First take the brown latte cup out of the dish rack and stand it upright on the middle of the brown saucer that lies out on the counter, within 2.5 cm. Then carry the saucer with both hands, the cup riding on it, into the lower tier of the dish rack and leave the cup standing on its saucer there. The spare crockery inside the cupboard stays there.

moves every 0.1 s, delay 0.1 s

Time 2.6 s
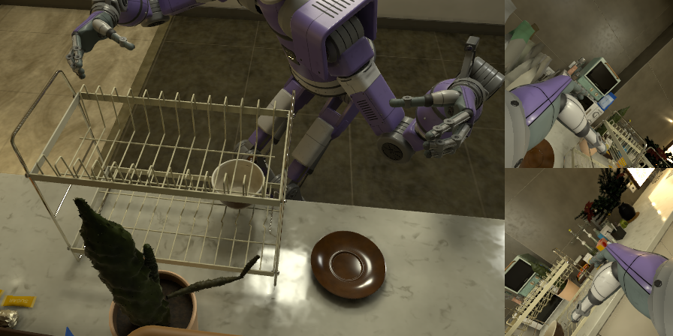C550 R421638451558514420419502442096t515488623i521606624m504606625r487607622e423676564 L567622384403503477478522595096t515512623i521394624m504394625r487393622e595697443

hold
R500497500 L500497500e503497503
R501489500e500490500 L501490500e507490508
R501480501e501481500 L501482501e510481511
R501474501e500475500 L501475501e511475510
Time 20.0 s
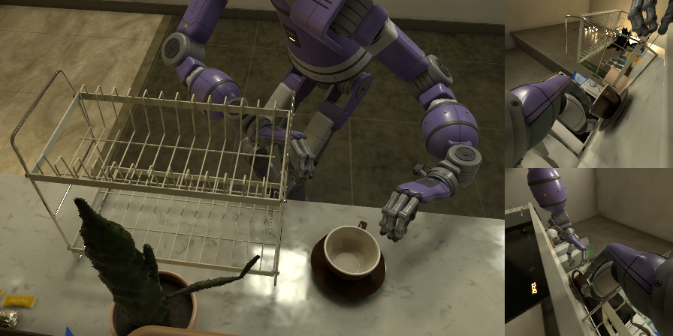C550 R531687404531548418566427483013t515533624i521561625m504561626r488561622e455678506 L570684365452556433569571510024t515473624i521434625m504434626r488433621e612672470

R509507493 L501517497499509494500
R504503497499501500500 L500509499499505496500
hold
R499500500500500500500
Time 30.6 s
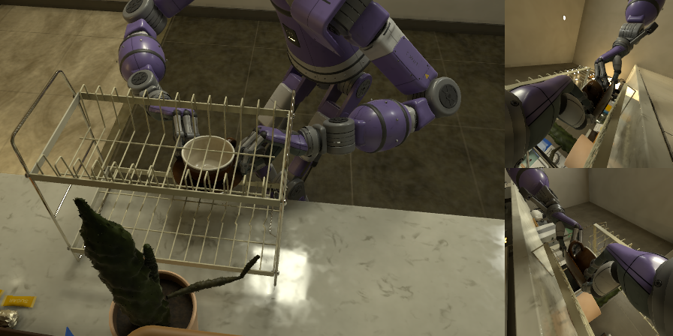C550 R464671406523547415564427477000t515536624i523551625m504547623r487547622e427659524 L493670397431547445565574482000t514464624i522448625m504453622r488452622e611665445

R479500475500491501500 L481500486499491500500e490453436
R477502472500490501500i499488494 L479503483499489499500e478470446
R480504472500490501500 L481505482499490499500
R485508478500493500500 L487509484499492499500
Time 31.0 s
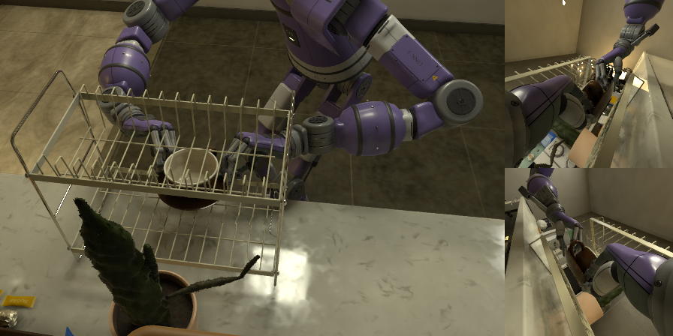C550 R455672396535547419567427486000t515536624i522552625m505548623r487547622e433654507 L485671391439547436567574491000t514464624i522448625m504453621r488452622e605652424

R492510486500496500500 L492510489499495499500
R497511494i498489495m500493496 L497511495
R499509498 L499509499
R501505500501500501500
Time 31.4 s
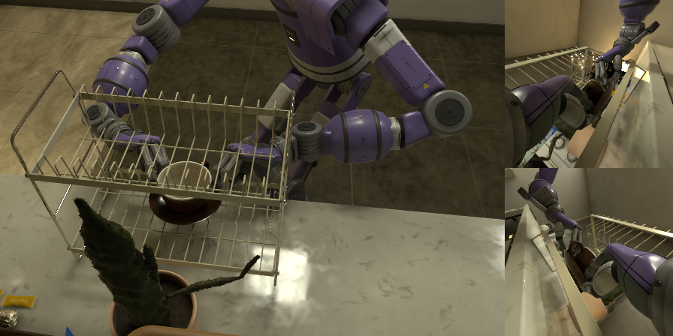C550 R453676392538546420567426489000t515536624i523552625m506548623r487547622e440652497 L484676388442547433567574494000t514464624i522448625m504453622r488452622e602656423

hold
Lt495474488
hold
R500501500t498515495i498494498m499496498 Lt497487495i498509496m500501499
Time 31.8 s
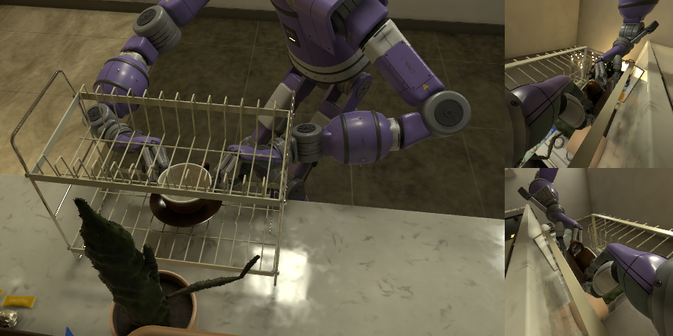C550 R453676392537547420567427488000t515536624i523552625m506548623r487547622e440652497 L484676388442547433567574494000t514464624i522448625m504453622r488452622e602656423

Rt499500500i500499500m500499500 Lt499500500i500501500m500501500
Rt500499500i500501500m500501500r500501500 Lt500501500i500499500m500499500r500499500
Rt500499499i501501499m501503500r500502500 Lt499501500i501498500m500498500r500498500
R500500500t499499499i501502499m501503500r500503500 Lt499501499i500498499m500497500r500497500
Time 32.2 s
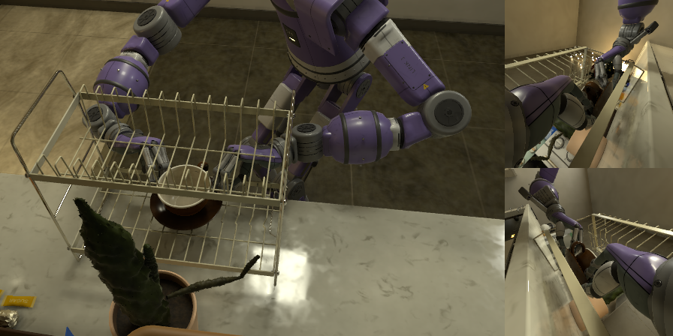C550 R453676392538547420567427488003t516533625i523553625m506549623r487548622e441652497 L484676388442547433568573493002t515466625i522446626m504452621r488451622e602656423

Rt499498500i501503500m501503501r500504500 Lt499502499i500497499m500496500r500496500
Rt499497500i500507500m500508501r500507500 Lt499504500i500493500m500491502r500493500
Ri498506500m499508501r500512500 Lt500503500i499494500m500491503r500493499
Ri498504500m498507501r500509500 Lt500500501m500493503r500492500
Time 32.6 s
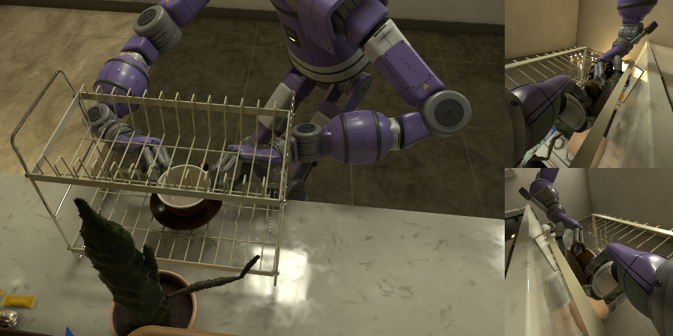C550 R453676392538547420567427488012t515531624i523560625m507556624r487556622e441652497 L484676388442547433568573493013t514470624i522440625m504444623r488444621e602656423

Ri499501501m498504501 Lt501498500i499499500m500496502
R498500503i499500501m498502501 L502499502
R494499507m499502501 L507498507
R491497512t500501500 L513494510499501501500t500499500m500499500
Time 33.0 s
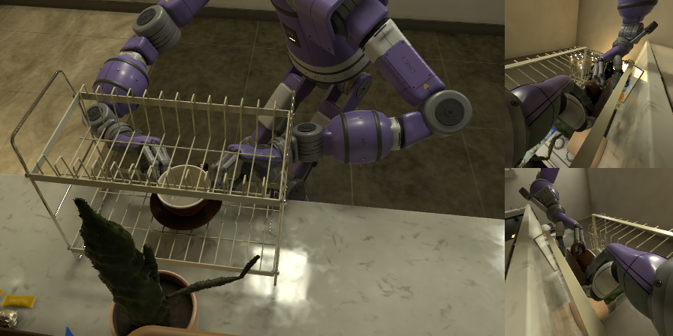C550 R452676393537548420567427488015t515530624i521561626m504560625r487561622e439652499 L485675389442547433568573493013t515468624i521439625m504440625r488439622e603655423

R489493517t500502500 L518490511499502503500
R489490520 L519487511497505505500
R489487523t500502500 L519489512496508508500e522510536
R491486525 L519492512495509509500e517499524
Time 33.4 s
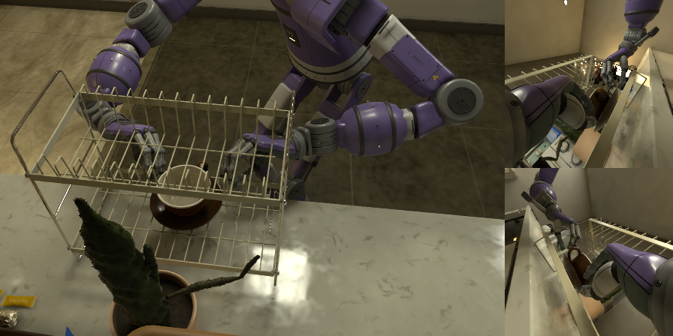C550 R448672401537548420567427488013t515532624i521561626m504561626r487561622e431652508 L492670394435540436562578486013t515467624i521439625m504439625r488439622e611655433

R489484528 L519493516494510510500e514482508
R488483531 L518491524493513511500e511470496
R489484529 L516491525494512511500e506473493
R491488522 L512494521496510508500e503482495
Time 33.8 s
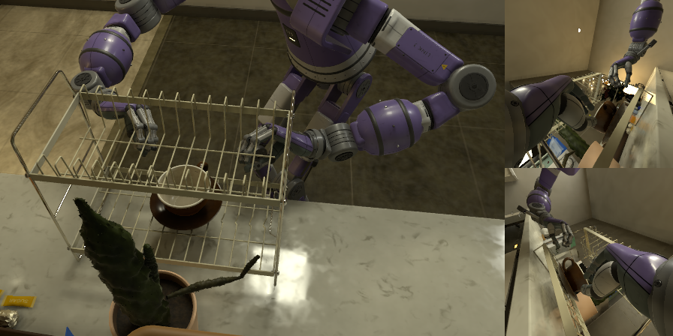C550 R443666413537548420567427488013t515533624i521561626m504561626r487561622e423650522 L499667403421525444547583470013t515467624i521439625m504439625r488439622e616645434

R495493512 L507496512498506505500e501491497
L503498505
hold
hold
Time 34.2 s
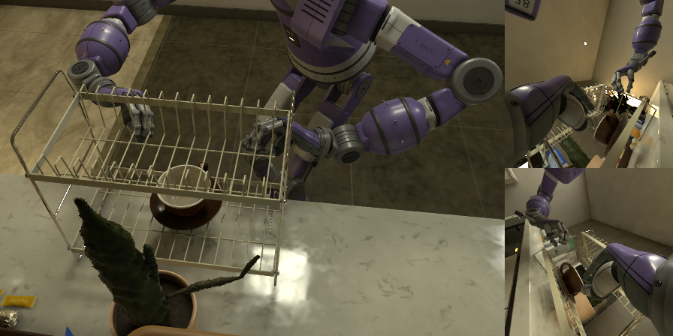C550 R442664416537548420567427488013t515533624i521561626m504561626r487561622e422650525 L501666406417520448542585467013t515467624i521439625m504439625r488439622e616643434

R500500500
hold
hold
hold
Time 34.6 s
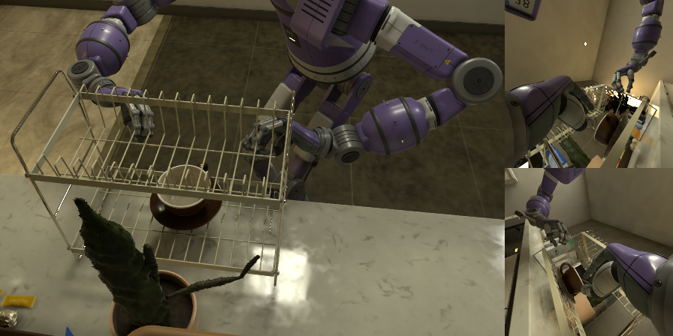C550 R442664416537547420567427488013t515533624i521561626m504561626r487561622e422650525 L501666406417520448541585467013t515467624i521439625m504439625r488439622e616643434

hold
hold
hold
hold
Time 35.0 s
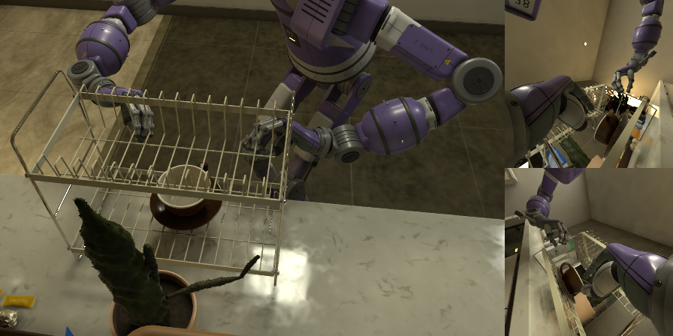C550 R442664416537547420567427488013t515533624i521561626m504561626r487561622e422650525 L501666406417520448542585467013t515467624i521439625m504439625r488439622e616643434

done
